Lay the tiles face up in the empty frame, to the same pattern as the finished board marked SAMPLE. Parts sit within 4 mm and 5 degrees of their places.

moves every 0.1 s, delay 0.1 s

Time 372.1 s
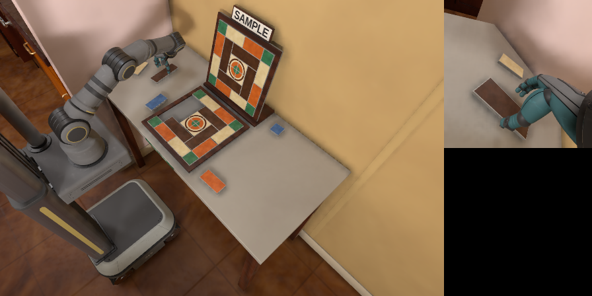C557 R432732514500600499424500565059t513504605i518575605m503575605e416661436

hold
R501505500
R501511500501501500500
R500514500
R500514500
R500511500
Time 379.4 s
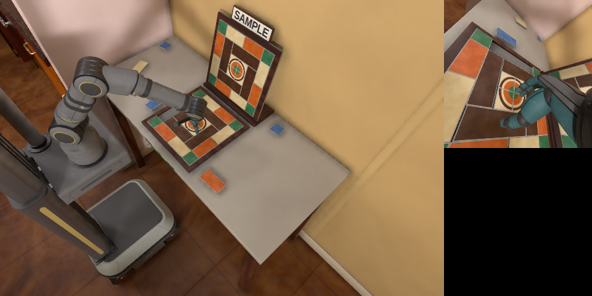C557 R477727419507599491486510598059t513504605i517575605m503575605e413638393

R514500457504523500500
R514500457504523500500
R514501457504523500500
R514501457503523501500
R514501457503523501500
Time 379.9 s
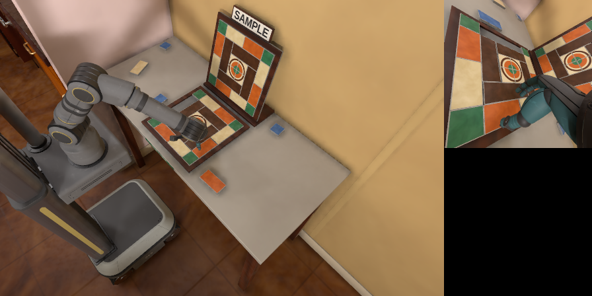C557 R483727400504600495522504598059t513504605i517575605m503575605e413638387

R513502456503524501500
R514503456503524501500
R514504456503524501500
R514504457503523501500e506507491
R513505457502523501500
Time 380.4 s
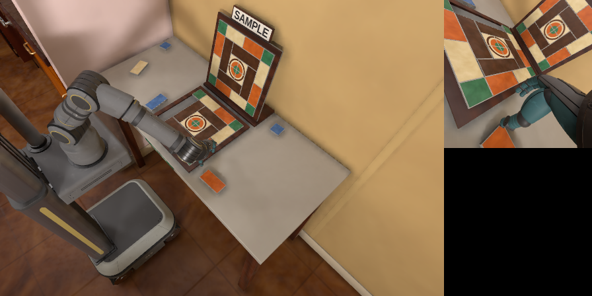C557 R488728384502600498550501586059t513504605i517575605m503575605e414640382

R513507458502522501500
R512508462502519501500
R510511469501514501500
R507510479
R504506489500504500500
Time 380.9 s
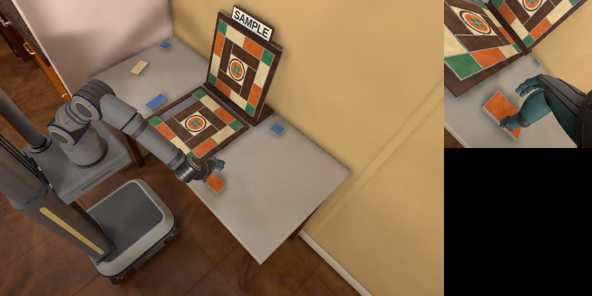C557 R493732369500600501570500571059t513504605i517575605m503575605e417644378

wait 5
R500500501
hold
hold
R500506501
R500512501499499500500
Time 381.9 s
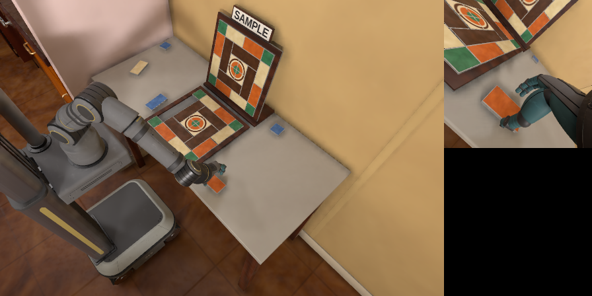C557 R493733368500600501571499571059t513504605i517575605m503575605e418644377

R500515501
R500515501
R500512501
R500509501t500502500i500497500m500497500
R500506501t500507500i500491500m500492500
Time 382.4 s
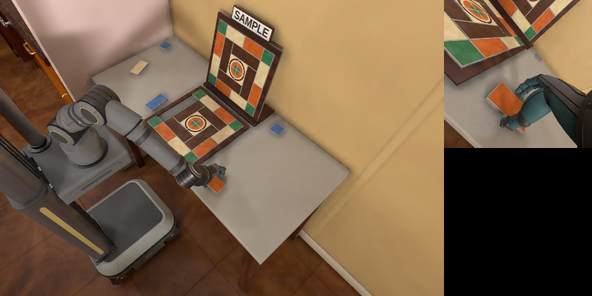C557 R493738368500600500570500571059t513504605i517575605m503575605e420647376

R500504501t500511500i500487500m500488500
Rt500511500m500488500
Rt500504500i500501500m500495500
Rt500502500i500499500m500500499
Rt500507499i500496499m500500499
Rt501511499i500492499m500498499
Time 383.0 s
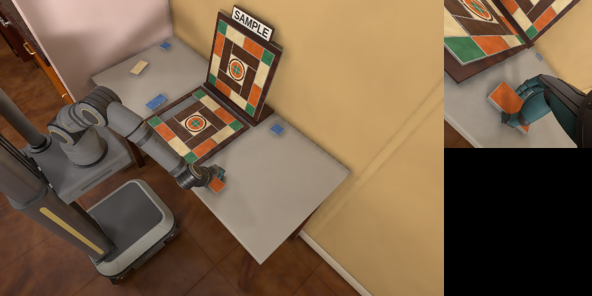C557 R493739368500600500570500571044t513510605i517566605m503567605e420647376

Rm500496499
R500494501t501511498i500492499m500495499
R500484503
R497479512500497500500t500511499
R492481527500490500500
R487486540499484500500
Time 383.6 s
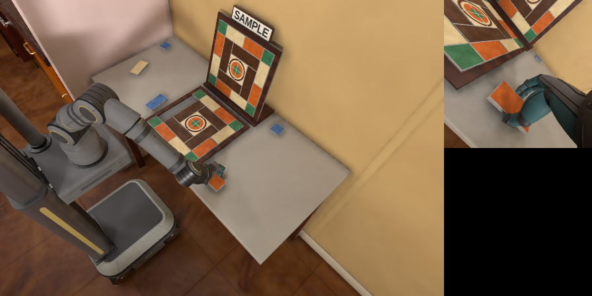C557 R492734373500600500566500575043t513510604i518566605m503566605e418644378

R485491547499479499500
R484493550499477499500
R484496550499476500500
R484496551499476500500
R484497551499476500500
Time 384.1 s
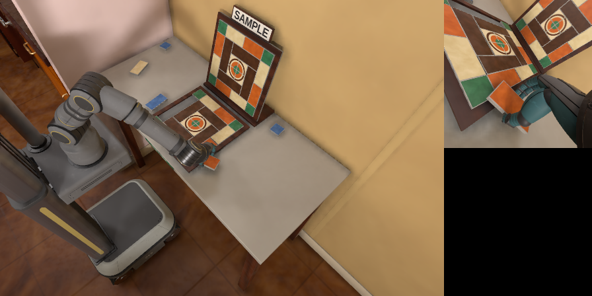C557 R486732391501600498541501591043t513510605i518566605m503566605e415640384

R484496551499476500500
R484497551499476500500
R483497551498476500500
R484497551498476500500
R484497551498476500500
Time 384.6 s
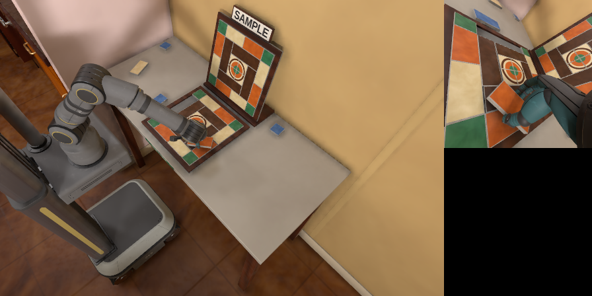C557 R479731412502600497508503600043t513510605i518566605m503566605e414639390

R484498551499476500500
R483498551499476500500
R484498551499476500500
R484498551498476500500
R484499551498476500500
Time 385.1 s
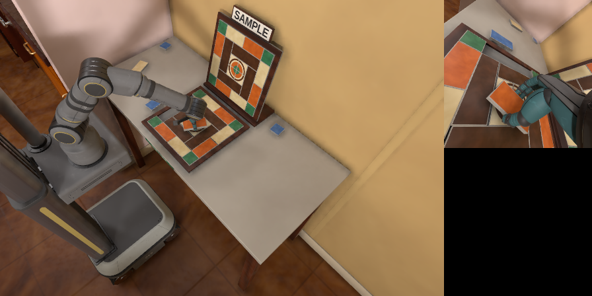C557 R472730433504600496474505596043t513510605i518566605m503566605e416640397

R483500551498476501500
R483499551498476501500
R484500550498476501500
R484500550498477500500
R486501545499481500500
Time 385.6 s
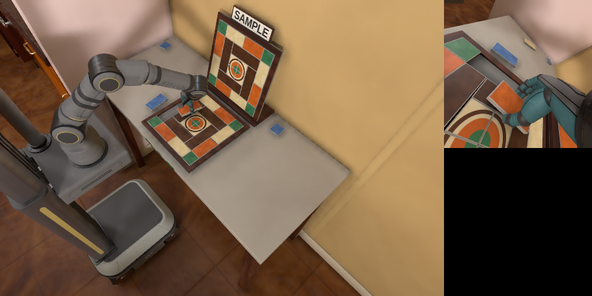C557 R464730456505600494440508580043t513510605i518566605m503566605e419644406

R488502537499487500500
R492503525500493500500
R495502514
hold
hold
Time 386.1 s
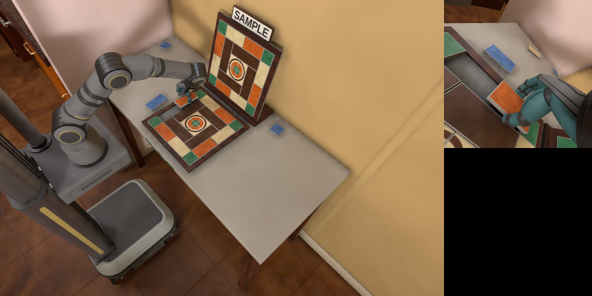C557 R462731465505600494433508574043t513510605i518566605m503566605e421647411

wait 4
R500499499
hold
R501499499
hold
hold
R500499499
Rt502512499m501496500
R500499500500499500500
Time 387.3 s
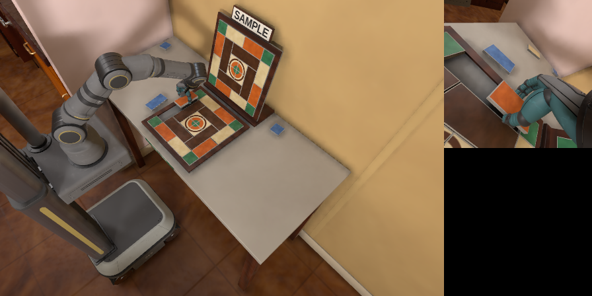C557 R462731464506600494433508574043t513510605i518566605m503566605e421647411

R499502500
R499505500
R499507499
R500507499
R500506499
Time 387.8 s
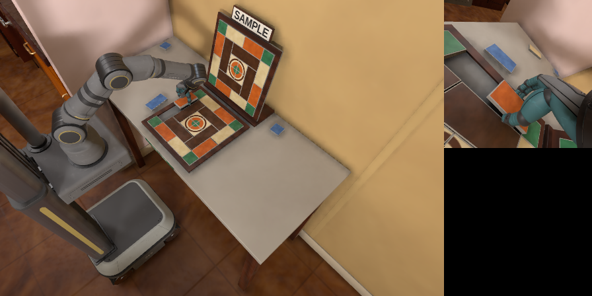C557 R461733464505600494433508574043t514510605i518566605m504566606e421648411

R500504500
R501502501
R503501502t500509499i499494499m500497499
Rt500503500i500498500m500499500
R502499500t500499500i500501500m500501500
